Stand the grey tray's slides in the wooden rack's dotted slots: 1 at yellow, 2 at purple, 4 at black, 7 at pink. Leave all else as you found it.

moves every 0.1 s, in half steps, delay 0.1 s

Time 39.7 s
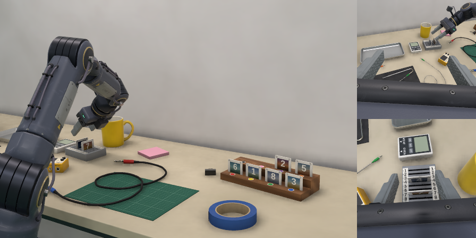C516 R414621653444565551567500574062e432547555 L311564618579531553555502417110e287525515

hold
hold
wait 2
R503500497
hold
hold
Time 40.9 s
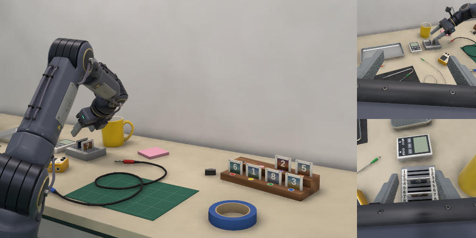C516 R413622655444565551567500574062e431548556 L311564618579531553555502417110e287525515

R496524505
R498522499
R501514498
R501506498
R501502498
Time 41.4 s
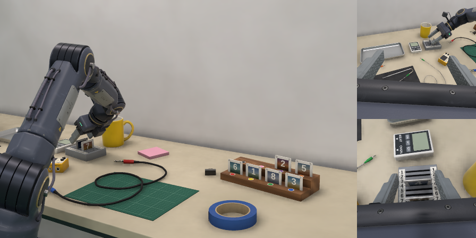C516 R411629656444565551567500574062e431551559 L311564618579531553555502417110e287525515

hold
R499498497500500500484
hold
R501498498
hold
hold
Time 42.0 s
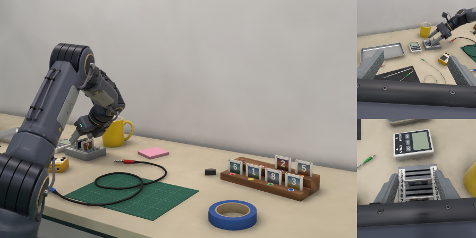C516 R411629656444565551567500574054e431551559 L311564618579531553555502417110e287525515

hold
hold
R501500498500500500496
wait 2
R499486497
R499472497
R499460497
R501456498
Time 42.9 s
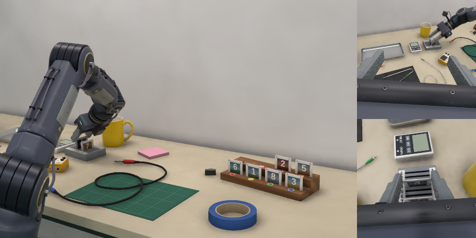C516 R411626656444565551568500574049e431550558 L311564618579531553555502417110e287525515

R503438499
R506424496
R528426486500508500500
R553440477500518500500
R577466467502526501500
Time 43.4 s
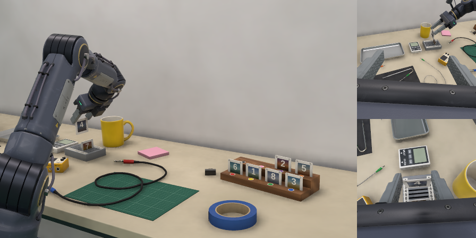C516 R414610655446565553569500572049e430544552 L311564618579531553555502417110e287525515

R594488461502532501500
R603500456500536500500
R603502456498536499500
R603502456500534500500
R603500456500534500500e508484464
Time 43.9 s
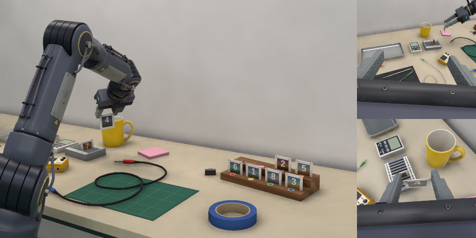C516 R439606645463565567588500548049e435536539 L311564618579531553555502417110e287525515

R601500455500534500500
R598500456500534500500
R601502455500536500500
R602502454499536497500
R599500455499534497500
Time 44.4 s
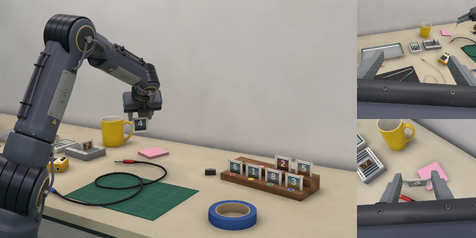C516 R467606633487565575599500517049e438532530 L311564618579531553555502417110e287525515

R599500455500534500500
R604500452500534500500
R604502452500534500500
R602502454500536500500
R602500452501536498500
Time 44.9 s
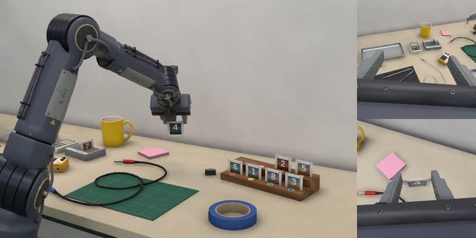C516 R495607620512565575599500485049e441532526 L311564618579531553555502417110e287525515

R598500452501534498500
R599500450500534500500
R601500449500536500500
R601500449501536498500
R593500454501532498500
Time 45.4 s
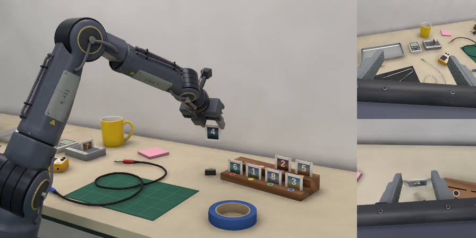C516 R523607607536565567588500453049e444535528 L311564618579531553555502417110e287525515

R582500458500528500500
R561500469500522500500
R536498480500514500500
R518496488
R504498495501502498500
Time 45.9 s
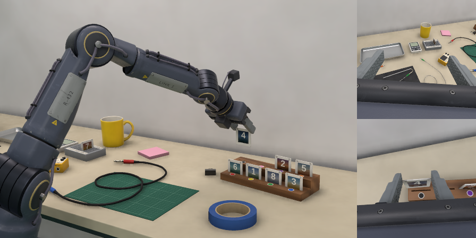C516 R543608598550565557575500434049e447539534 L311564618579531553555502417110e287525515

hold
R498498499500500500500
hold
hold
hold
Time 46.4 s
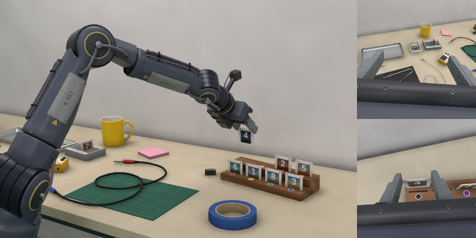C516 R543608597551565556574500433049e448539534 L311564618579531553555502417110e287525515

hold
R496498498
hold
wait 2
R500514500
R500530500499500502500
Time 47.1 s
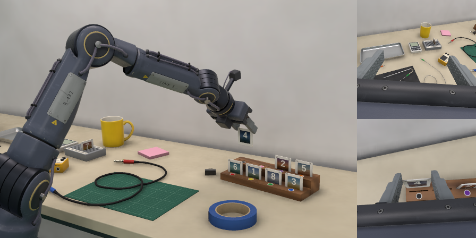C516 R543608597551565557574500433049e447539534 L311564618579531553555502417110e287525515

R500540500
R501538498
R501532498
R499522497
R499510497
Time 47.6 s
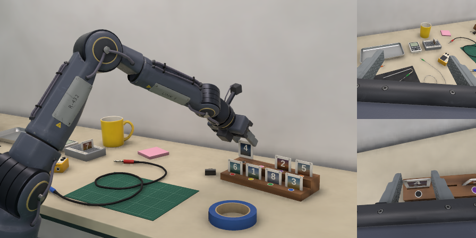C516 R543618598551565556574500433049e451542535 L311564618579531553555502417110e287525515

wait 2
R498498499
R498500499
R497502501
R498502499
R500504500
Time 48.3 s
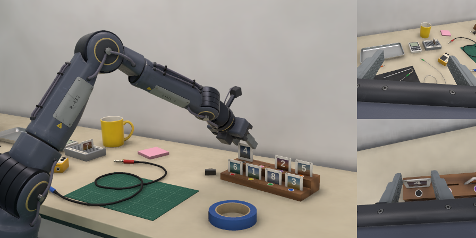C516 R543619598551565556574500433049e452543535 L311564618579531553555502417110e287525515

R501506498
R499508497
R499508497e501504507
R498508499
R498506499
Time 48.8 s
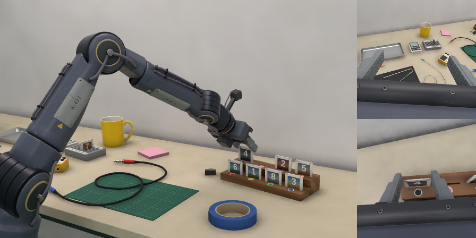C516 R543622598551565556574500433049e453543536 L311564618579531553555502417110e287525515

R499502497500500500510
R499500497500500500503
hold
hold
hold
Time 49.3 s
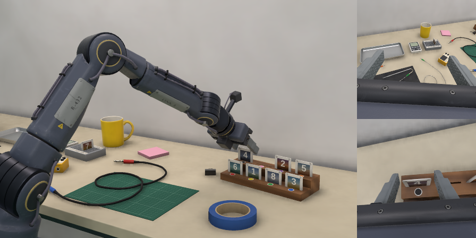C516 R543623598551565556574500433056e453544536 L311564618579531553555502417110e287525515

hold
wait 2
R500492500
R500484500
R499476497
R496468498500500500510
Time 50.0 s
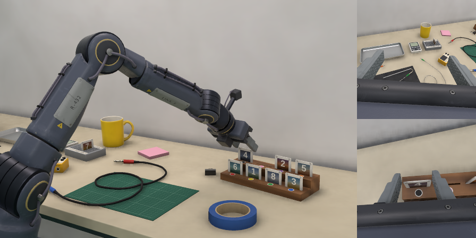C516 R543621598551566556574500433052e452543536 L311564618579531553555502417110e287525515

R485458505500496500500
R469452513500490500500
R442470526500480500500
R418494535502470501500
R406506539502464501500
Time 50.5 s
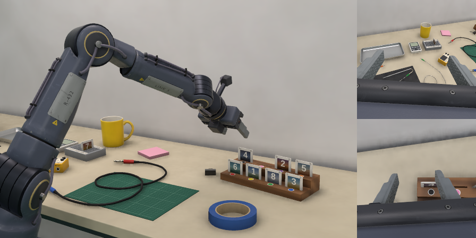C516 R534612603544566562582500442062e447539534 L311564618579531553555502417110e287525515

R403506540500464500500
R400506543500464500500
R401506541500464500500
R401506541500462500500
R401506539502464501500
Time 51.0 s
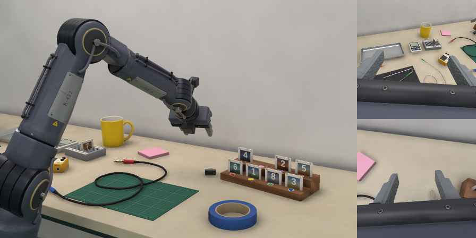C516 R507614614521565573596500473062e445535527 L311564618579531553555502417110e287525515

R400506538502464501500
R400504538499464502500
R401506539500464500500
R402506537502464501500
R403506535502464501500
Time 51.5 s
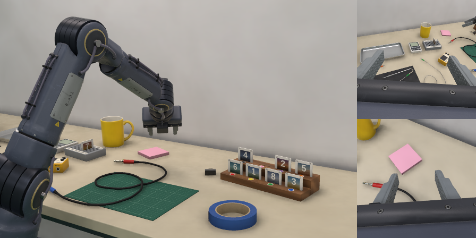C516 R480616625495565576600500507062e444534528 L311564618579531553555502417110e287525515

R402506537500464500500
R400506536500464500500
R400506536500464500500
R403504535500464500500e484514539
R401506535500462500500e482518542
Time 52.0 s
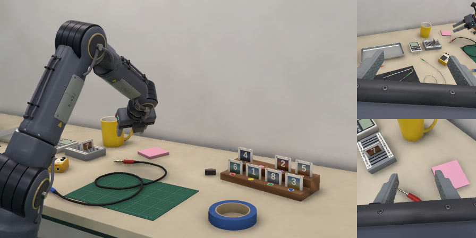C516 R453618636470565570592500540062e443537535 L311564618579531553555502417110e287525515

R404506532502464501500e485520541
R404506532502466501500
R412504530500468500500
R422504526500470500500
R442502519502478501500
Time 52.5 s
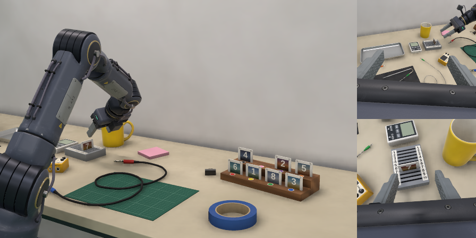C516 R427620645449565556574500568062e438542546 L311564618579531553555502417110e287525515

R465502511501486503500
R483500504
hold
hold
hold
hold
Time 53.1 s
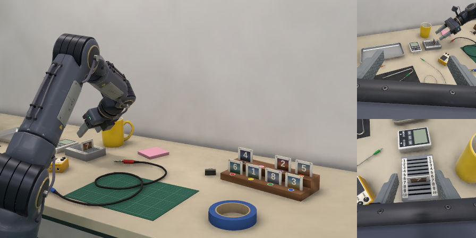C516 R420621648443564552567500574062e436545551 L311564618579531553555502417110e287525515

hold
R503498499
hold
hold
R501498498
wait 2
R491506505
R481514514501498498500
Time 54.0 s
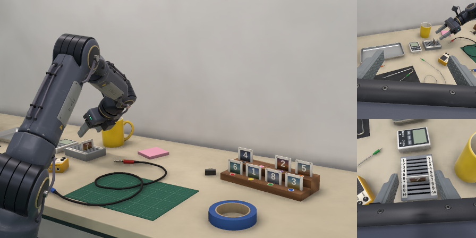C516 R420621648443564552567500574062e436545551 L311564618579531553555502417110e287525515

R481520514
R487524510500498500500
R494524504
R498522499
R501514498
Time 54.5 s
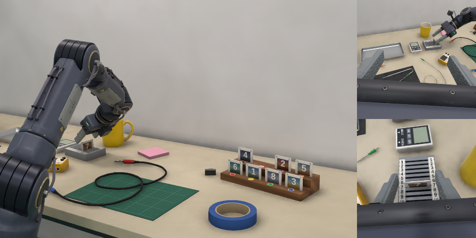C516 R417627651443564551566500575062e435549555 L311564618579531553555502417110e287525515

R501508498
hold
hold
R501498498500500500484
hold
hold
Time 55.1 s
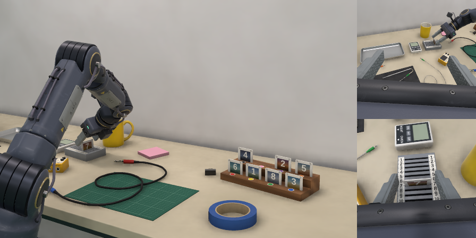C516 R417629651443564551566500575062e436550556 L311564618579531553555502417110e287525515

hold
hold
hold
R499486497500500500496
R499472497
R499462497
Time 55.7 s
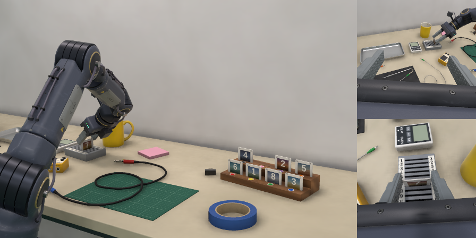C516 R417627651443564551566500575050e436550556 L311564618579531553555502417110e287525515

R501458498
R501442498
R504428495500502500500
R524426488500508500500
R549436477500516500500
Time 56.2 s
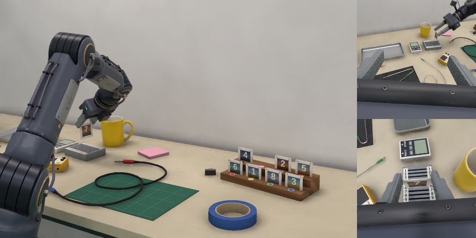C516 R418612651444565551567500574049e433544551 L311564618579531553555502417110e287525515

R574462468500524500500
R590486462500530500500
R601498455500532500500
R596500456500530500500
R599502455500532500500
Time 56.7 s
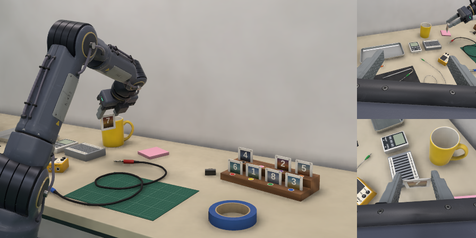C516 R440605641458564564584500555049e437536538 L311564618579531553555502417110e287525515

R599502455500534500500
R596500456501532498500
R599500455501532498500
R599500455500532500500e505492478
R599502455500532500500
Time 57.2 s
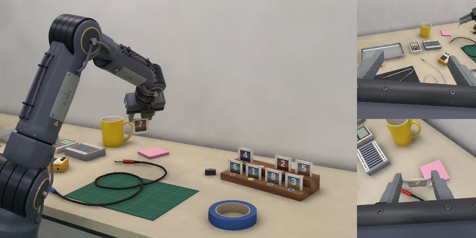C516 R468606629480564574596500526049e441533527 L311564618579531553555502417110e287525515

R596500456500532500500
R600500453500534500500
R601500451500534500500
R597502454500532500500
R600500453500532500500
